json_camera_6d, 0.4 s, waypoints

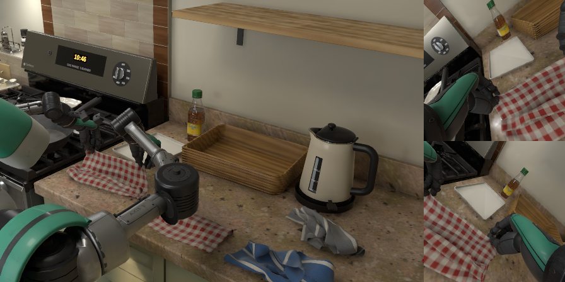R -217 70 1382, -8 87 49, 40 -43 81, 0, tips 16 48 121, 25 55 126, 3 52 124, -13 48 121, -28 50 109. L -393 30 1472, 5 89 45, -48 41 -78, 0, tips 17 -47 121, 23 -59 126, 4 -53 124, -12 -51 122, -28 -53 110. Base. Camera 1638, 4 -91 -42
{"right": {"position": [-0.217, 0.070, 1.382], "rotation": [-0.915, -0.260, 0.309, 0.396, -0.427, 0.813], "gripper": 0.000, "thumb": [0.016, 0.048, 0.121], "index": [0.025, 0.055, 0.126], "middle": [0.003, 0.052, 0.124], "ring": [-0.013, 0.048, 0.121], "little": [-0.028, 0.050, 0.109]}, "left": {"position": [-0.393, 0.030, 1.472], "rotation": [0.877, 0.176, -0.448, -0.479, 0.412, -0.776], "gripper": 0.000, "thumb": [0.017, -0.047, 0.121], "index": [0.023, -0.059, 0.126], "middle": [0.004, -0.053, 0.124], "ring": [-0.012, -0.051, 0.122], "little": [-0.028, -0.053, 0.110]}, "base": [0.000, 0.000, 0.000]}

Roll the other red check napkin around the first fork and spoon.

{"right": {"position": [-0.222, 0.067, 1.364], "rotation": [-0.915, -0.261, 0.309, 0.396, -0.426, 0.813], "gripper": 0.000, "thumb": [0.019, 0.068, 0.111], "index": [0.020, 0.037, 0.118], "middle": [0.004, 0.046, 0.121], "ring": [-0.013, 0.048, 0.121], "little": [-0.027, 0.051, 0.109]}, "left": {"position": [-0.398, 0.026, 1.457], "rotation": [0.875, 0.177, -0.451, -0.482, 0.412, -0.774], "gripper": 0.000, "thumb": [0.018, -0.067, 0.111], "index": [0.020, -0.041, 0.118], "middle": [0.005, -0.047, 0.121], "ring": [-0.012, -0.051, 0.122], "little": [-0.028, -0.053, 0.110]}, "base": [0.000, 0.000, 0.000]}
